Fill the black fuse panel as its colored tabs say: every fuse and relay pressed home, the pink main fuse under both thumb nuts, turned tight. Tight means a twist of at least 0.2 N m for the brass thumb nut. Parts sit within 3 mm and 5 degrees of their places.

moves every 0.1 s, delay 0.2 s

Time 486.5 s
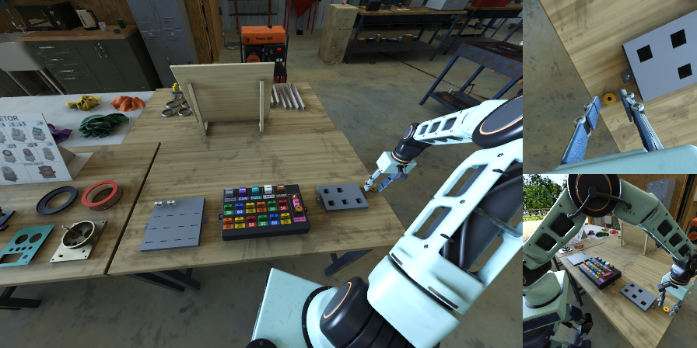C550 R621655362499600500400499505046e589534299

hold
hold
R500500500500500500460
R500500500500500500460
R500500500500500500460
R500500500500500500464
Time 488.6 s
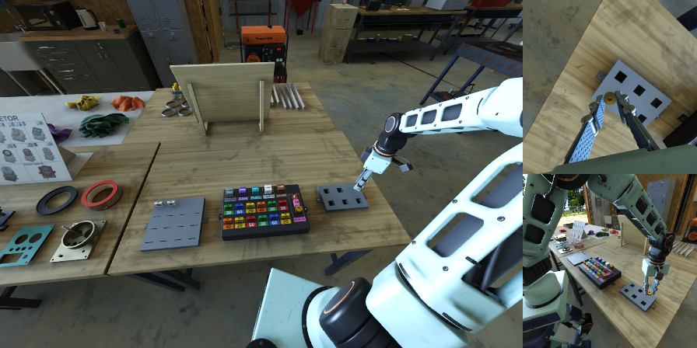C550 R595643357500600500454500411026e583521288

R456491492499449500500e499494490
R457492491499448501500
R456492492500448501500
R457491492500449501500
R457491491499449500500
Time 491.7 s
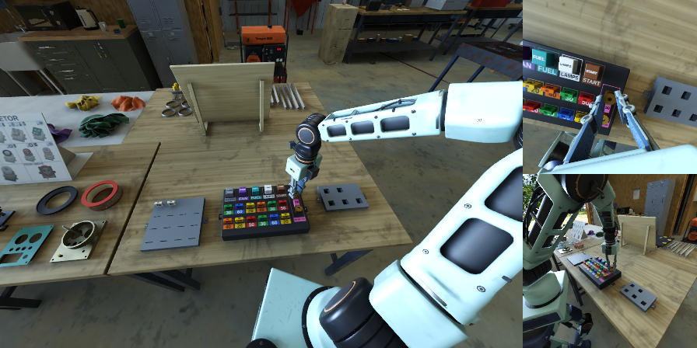C550 R531638345501600499581500559026e585526292

hold
hold
R500501500500525500505
R500502500500549500500
R500502500500557501500
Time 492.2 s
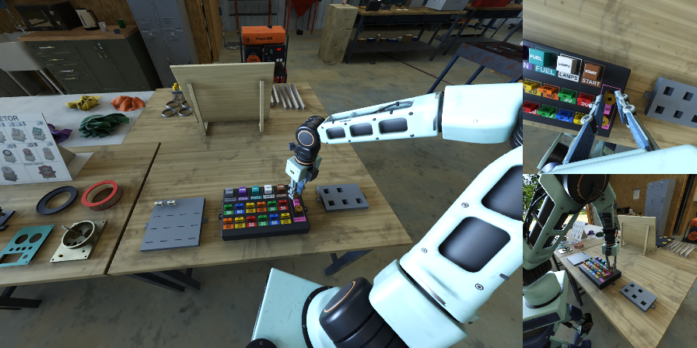C550 R531640345501600499581500559026e585526293

R500502500500559501500
R500502500499560500500
R500502500499560500500
R500502500500559500500
R500502500500558500500
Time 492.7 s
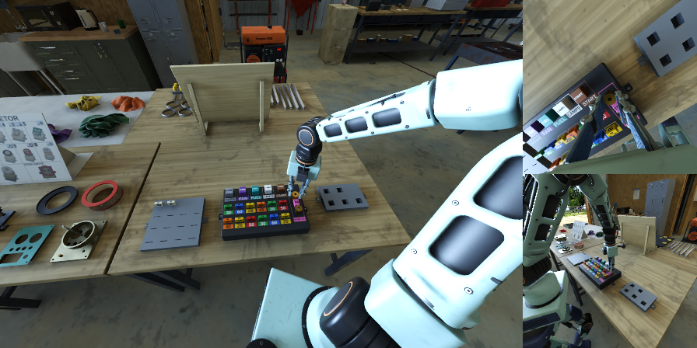C550 R531640345499600499592500462026e574517290

R500502500499559500500
R500502500499558500500
R500502500500559500500
R500502500500559500500e482494498
R500502500499558500500
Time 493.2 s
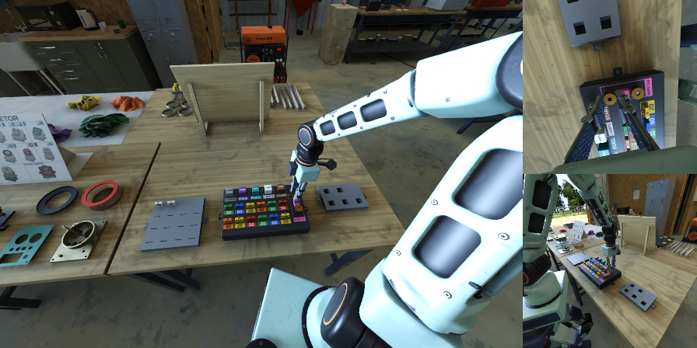C550 R531640345498600500507500400026e560510287

R500502500499558501500
R500502500500559501500
R500502500500558500500
R500502500499559500500
R500502500499559501500
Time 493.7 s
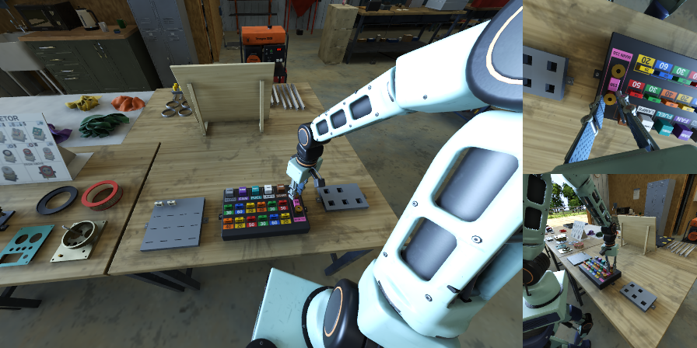C550 R531640345499600502414500449026e551507286

R500502500500560501500
R500502500500558500500
R500502500500558500500
R500502500500560501500
R500502500500560501500
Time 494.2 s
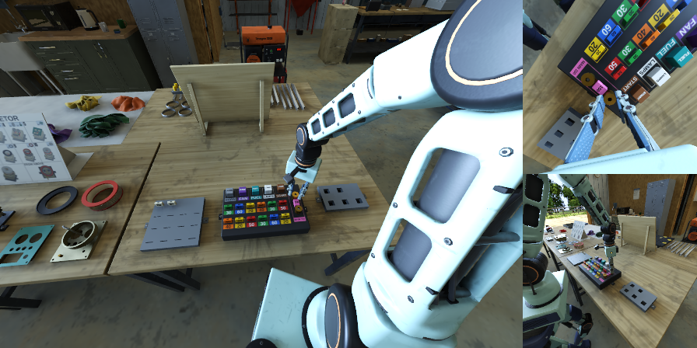C550 R531640345501600501416500554026e542506285

R500502500500559500500e492501502
R500502500500559500500
R500502500500558501500
R500502500500559501500
R500502500500559500500
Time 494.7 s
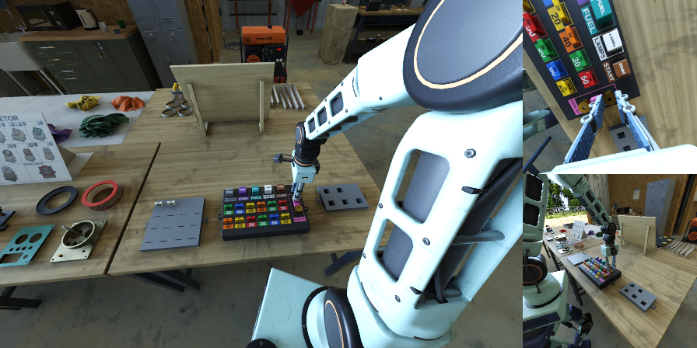C550 R531640345501600500512500599026e537506285

R500502500499559500500
R500502500499555500500
R500502500500534500500
R500502500500512500500
hold
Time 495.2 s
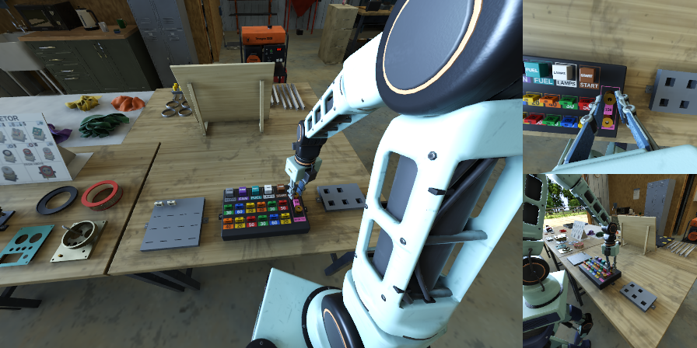C550 R531640345500600499593500536026e531506285

hold
R500500500500500500500
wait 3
R500500500500499500510
R500500500500500500508
R500500500500500500500
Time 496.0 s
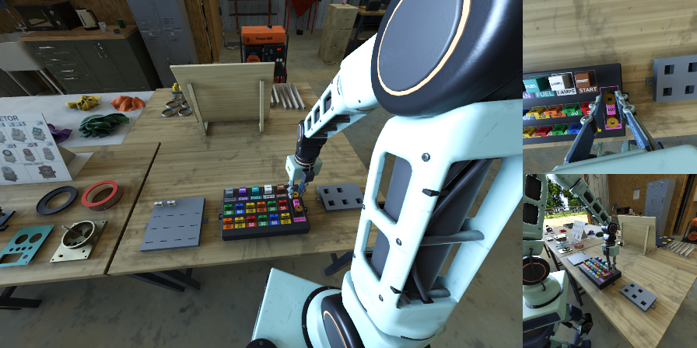C550 R530640345500600499597500525026e531506285

hold
R500501500500490500500
R500501500500468500500
R500501500500450500500
R500500500500442500500
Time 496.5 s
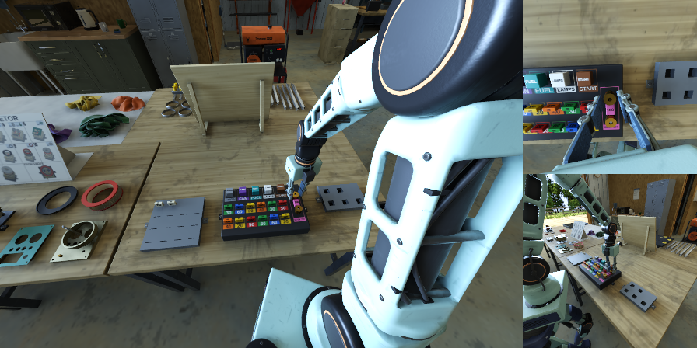C550 R531640345500600499593500537034e531506285

R500500499500441500500
R500499500500441500500
R500499500500442500500
R500499500500441501500
R500500500500441501500
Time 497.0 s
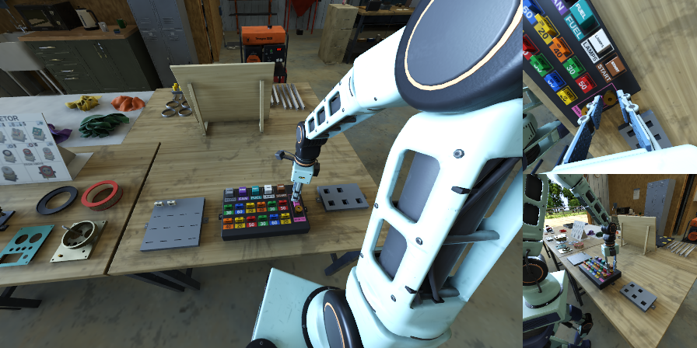C550 R530640345501600500511500599034e536506285

R501500500500441500500
R500500500500441500500
R500500500500442500500
R500500500500442500500e514502501
R500500500500441499500
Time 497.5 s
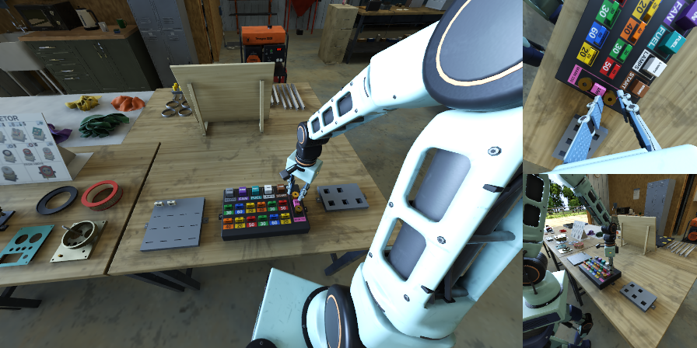C550 R531640345500600500415500553034e542506285

R500500500501442499500
R500500500500442500500
R500500500500441500500
R500500501500442500500
R500500500500442500500e519504503
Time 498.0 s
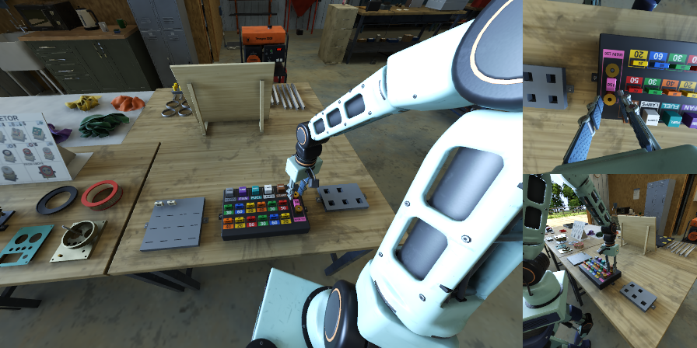C550 R531640345500600500415500447034e549507286

R500500500500441500500
R500500500500442500500
R500500500501442499500
R500500500501442499500
R500501500500441500500
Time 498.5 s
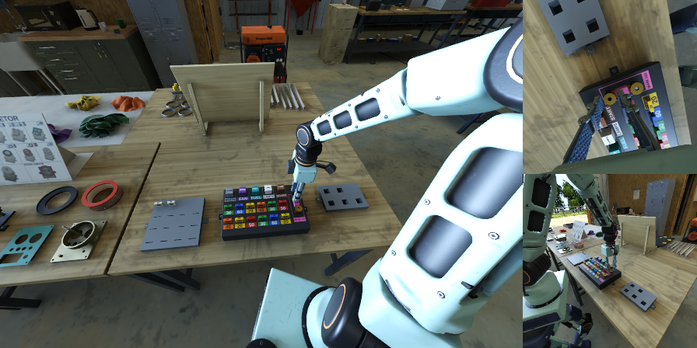C550 R531640345500600500509500400034e558510287

R500501500500442500500
R500500500500441500500e527513504
R500500500500442500500
R501500500500441500500
R500500500501441499500
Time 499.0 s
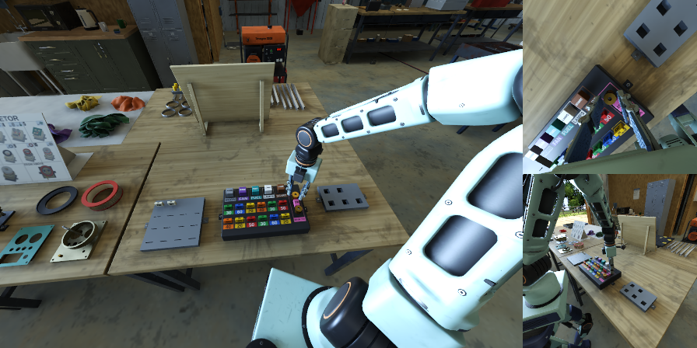C550 R531640345500600500594500465034e570515289

R500500500501442500500
R500500500500452500500
R500500500500475500500
R499500500500493500500
R500500500500499500500
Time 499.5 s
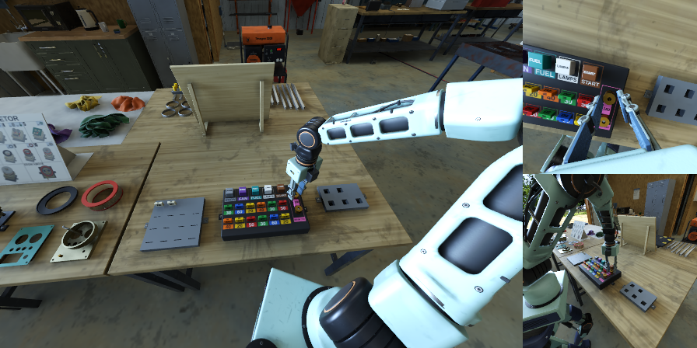C550 R531640345500600500581500559034e583524291

hold
hold
R500501500500501500487
hold
R500500500
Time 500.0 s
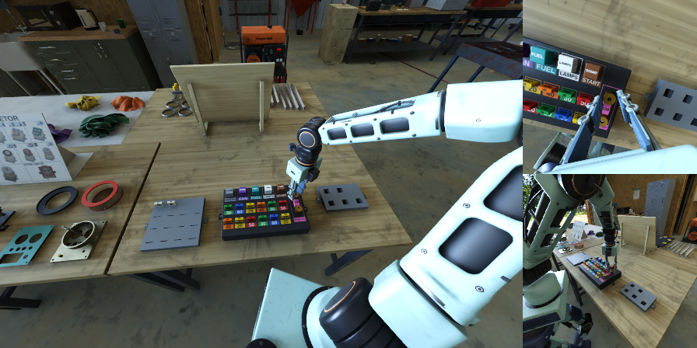C550 R531640345500600500579500561034e584524292

hold
R500499500500509500500
R500500500500531500500
R500500500500551500500
R500500500500559500500
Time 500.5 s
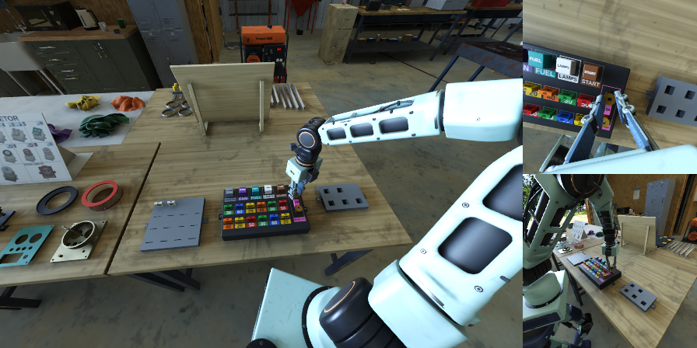C550 R531640344500600500583500556024e583524292

R500500500499558500500
R500500500499558500500
R500500500500558500500
R500500500500558500500e479490496
R500500500500559500500
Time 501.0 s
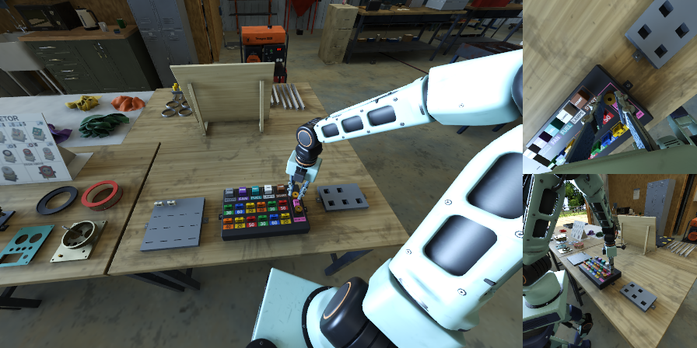C550 R531640345500600500585500447024e570515289

R500500500500559500500
R500500500500559500500
R500500500500559500500
R500500500500558501500
R500500500500559501500
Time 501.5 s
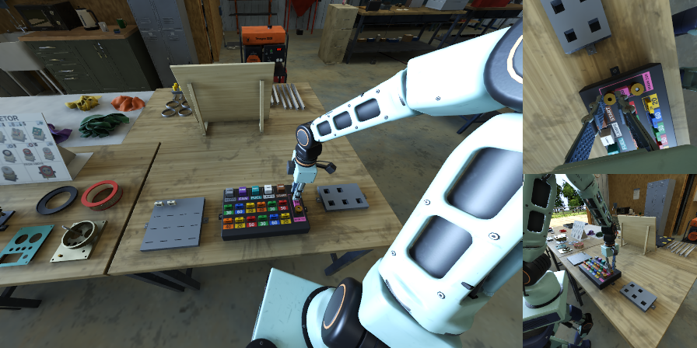C550 R531640345500600500491500400024e558509287

R500500500499559500500
R500500500499559500500
R500500500500558501500
R500500500500559501500
R500500500500559501500
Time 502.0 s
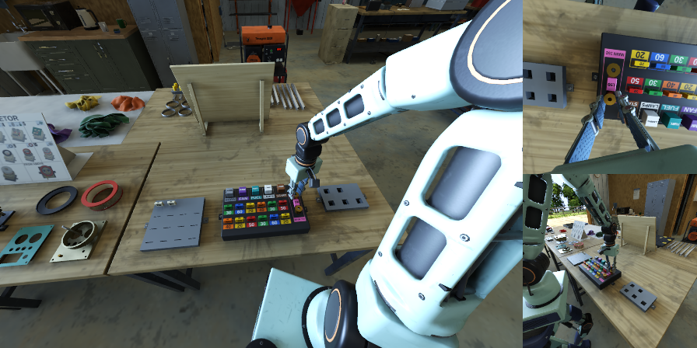C550 R531640345500600500407500464024e549507286

R500500500500559500500
R500500500500559500500
R500500500500558501500e493499500
R500500500500558501500
R500500500500558501500
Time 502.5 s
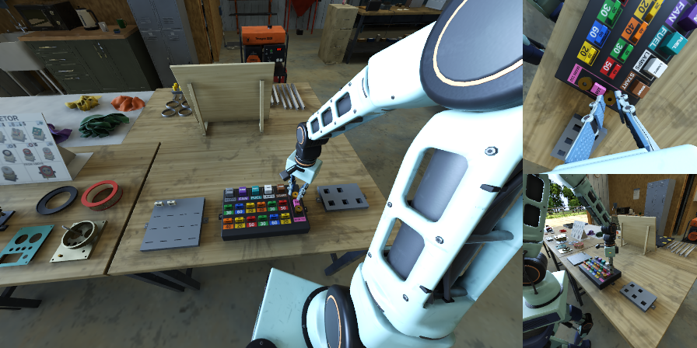C550 R531640345500600500420500560024e541506286

R500500500500559500500
R500500500500559500500
R500500500500559500500
R500500500500559500500
R500500500500558501500
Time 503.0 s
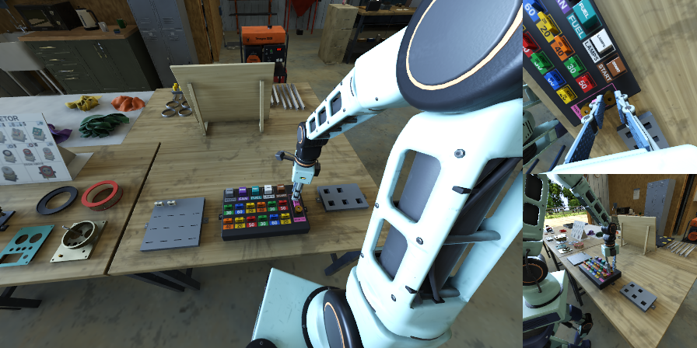C550 R531640345500600500518500598024e536506285

R500500500500558501500
R500500500500549500500
R500500500500527500500
hold
hold
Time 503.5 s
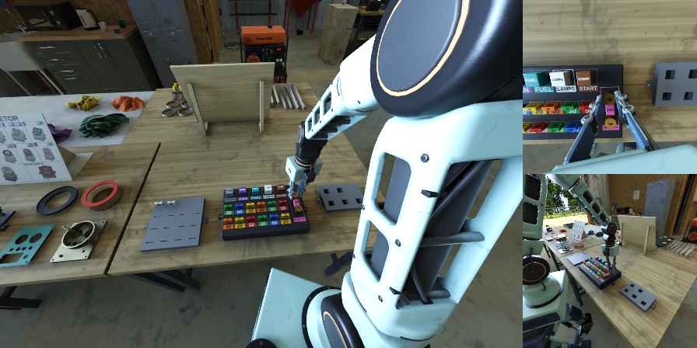C550 R531640345500600500596500528024e530506285

R500500500500499500510
hold
R500500500500500500500
hold
R500500500500498500500
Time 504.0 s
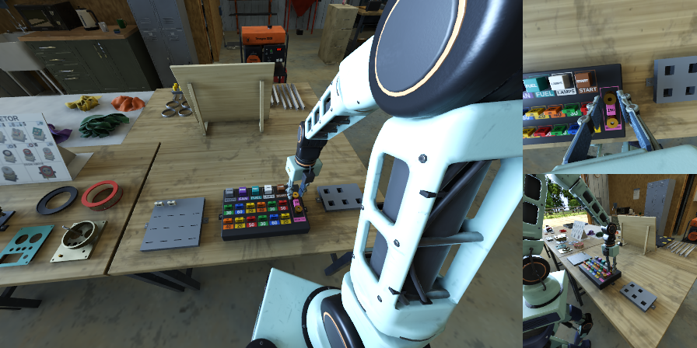C550 R531641345500600500597500526035e530506285

R500500500500480500500
R500500500500457500500
R500500500500443500500
R500499500500441499500
R500499500500441499500e514500500
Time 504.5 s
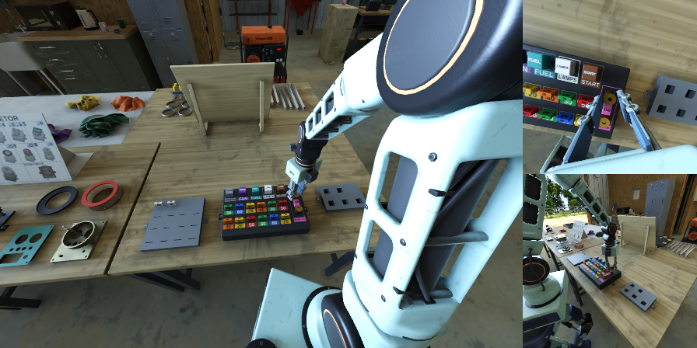C550 R531641345500600500577500564035e532506285

R500500500500441500500
R501500500500440500500
R500500500500442500500
R500500500500442500500
R500500500500441500500
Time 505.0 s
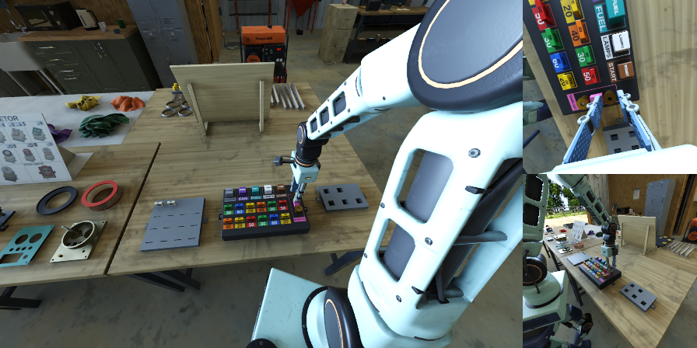C550 R531640345500600500475500597035e538506285

R500500500500440499500
R500500500500440499500
R500500500500441500500
R500499500500441500500
R500500500500440500500
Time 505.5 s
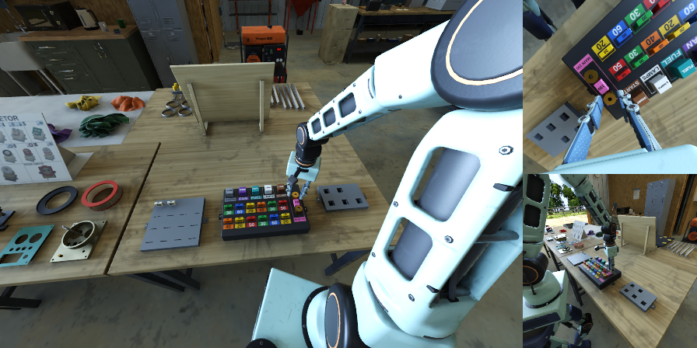C550 R531640345500600500405500531035e544506286

R500500500500441500500
R500500500500441500500
R500500500500440499500e518504502
R500500500501441499500
R500500500500441500500
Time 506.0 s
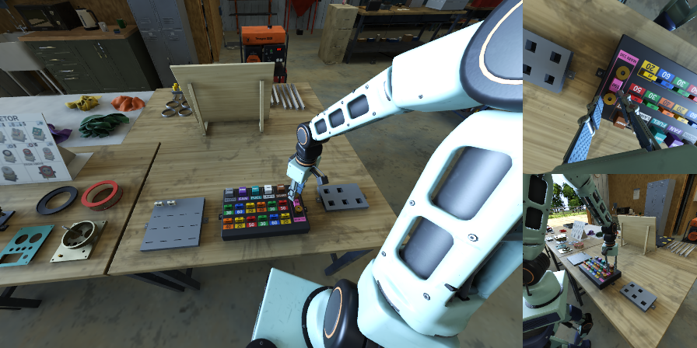C550 R531640345500600500439500421035e551507286

R500500500500441500500
R500500500500441500500
R500500500500442500500
R500500500501441500500
R500501500501441500500
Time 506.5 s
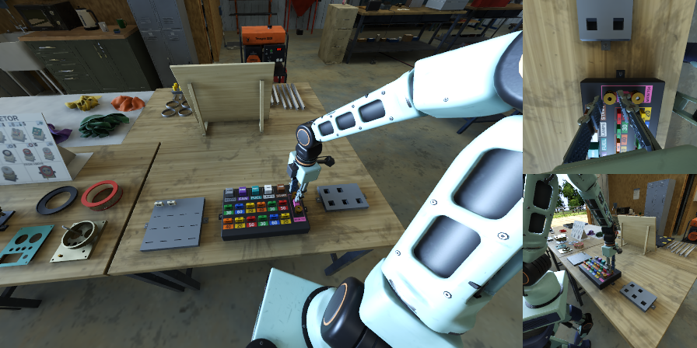C550 R531640344500600500535500406035e561511288

R500500500500440499500
R500500500500441499500e528517506
R500500500500443500500
R501500500500460500500
hold
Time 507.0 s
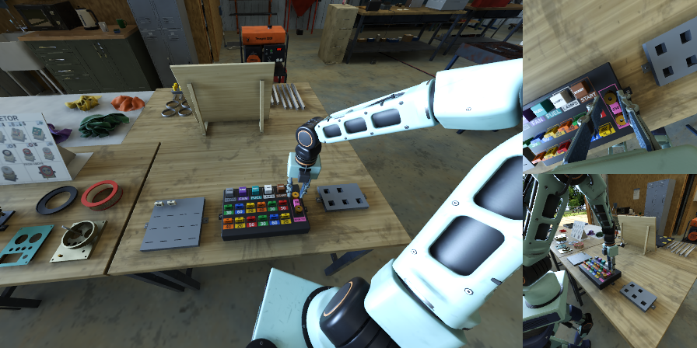C550 R531640344500600500600500502035e575517290

R499500500500497500500
hold
hold
R500501500500501500486
hold
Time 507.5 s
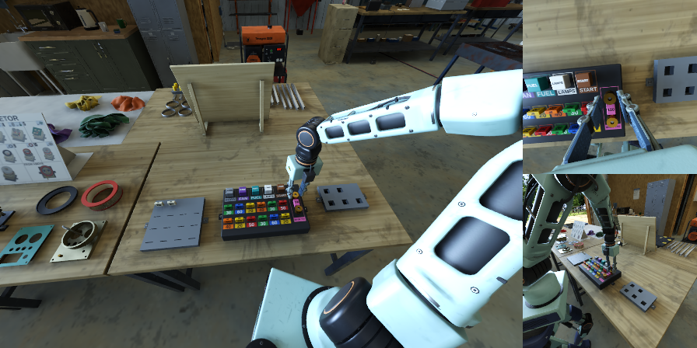C550 R531640345500600500596500526035e579521291

hold
hold
R500499500500502500500
R500500500500520500500
R500500499500543500500
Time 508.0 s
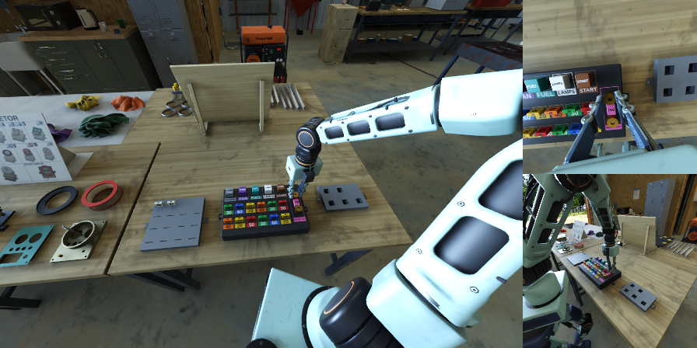C550 R531640345500600500597500525024e579521291

R500500499500556501500
R500500500500560501500
R500500500499559500500
R500500500499559500500
R500500500500559500500
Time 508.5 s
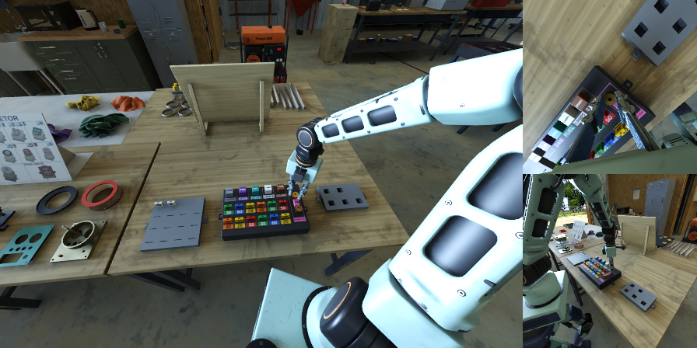C550 R531640345499600500587501451024e570514289

R500500500500558500500
R499500500500560500500
R499500500499559500500
R500500500499559500500
R500500500500559500500
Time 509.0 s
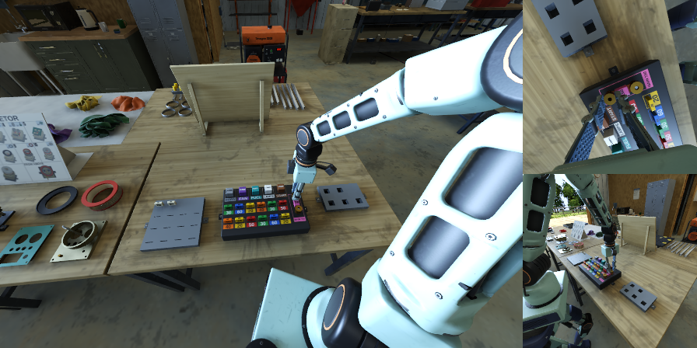C550 R531640345500600500483500401024e557509287

R500500500500558501500
R500500500500559501500
R500500500500559500500
R500500500499559500500e490499500
R500500500499559501500
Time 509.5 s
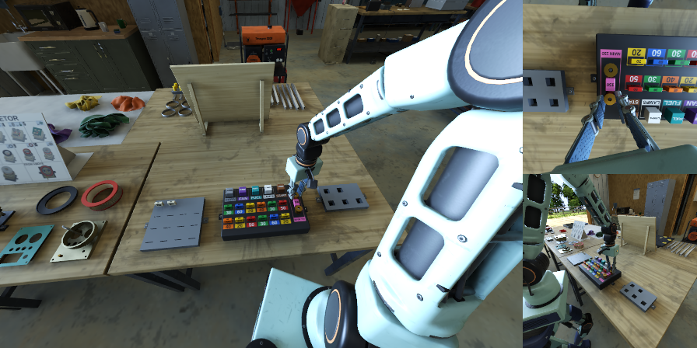C550 R531640344500600500404500473024e548507286

R500500500500559501500
R500500500500559500500
R500500500500560500500
R500500500500560500500
R501500500500560500500
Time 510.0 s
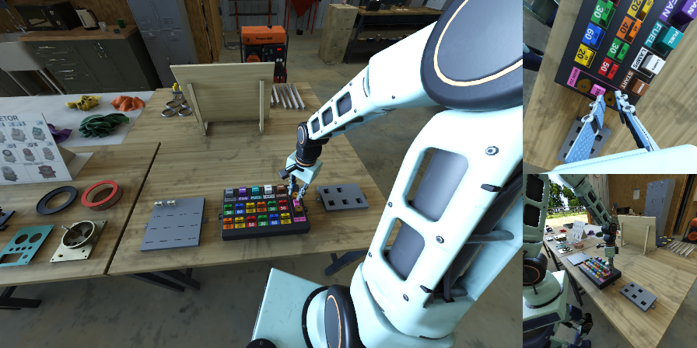C550 R531640345500600500433500574024e542506286

R501500500500560500500
R501500500500559500500
R501500500500558500500
R501500500500559500500
R501500500500559500500
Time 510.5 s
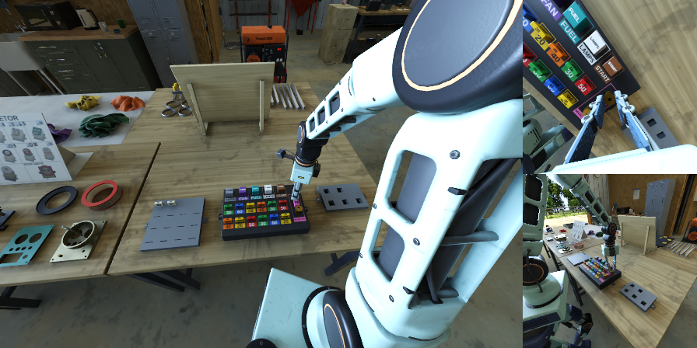C550 R531640345500600500539500592024e535506285

R501500499500558501500
R501500499500539500500e497500500
R500500499500516500500
hold
hold
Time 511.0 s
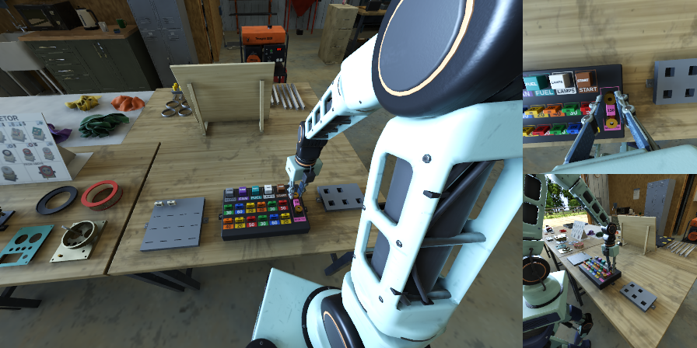C550 R531640345500600500596500526024e530506285

R501500500499499500510
hold
R500500500500500500500
hold
R499500500500491500500
